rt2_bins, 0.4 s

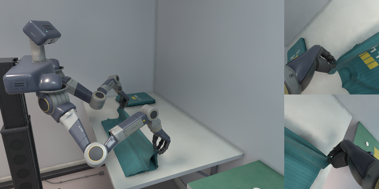R 546 -316 911, -25 0 -97, 97 0 -25, 0, tips 15 36 124, 21 50 126, 2 48 125, -13 47 122, -27 49 109. L 546 299 911, -24 0 -97, -97 0 24, 1, tips 16 -36 125, 22 -53 126, 5 -51 126, -13 -47 122, -28 -49 109. Base. Camera 121 -1114 1524, 37 87 -32, 92 -38 1

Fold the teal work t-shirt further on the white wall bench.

0 149 128 104 128 144 128 255 128 128 128 128 128 128 128 128 128 128 128 128 128 128 128 149 129 104 127 144 128 255 128 128 128 128 128 128 128 128 128 128 128 128 128 128 128 128 128 128
